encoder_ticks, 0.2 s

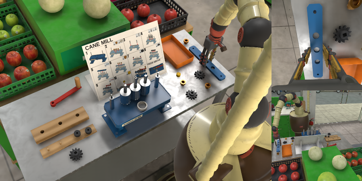R joints 40 46 33 69 0 31 -38, 520 -415 21, 0 0 -100, 4 100 0, 45. Torso joints 312. Base. Camera -171 591 1233, 48 -36 -80, -56 -83 3
2508,2577,2427,2837,2052,2399,1611,45,312,0,0,2048

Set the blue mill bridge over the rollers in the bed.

2508,2556,2425,2849,2052,2408,1611,36,312,0,0,2048
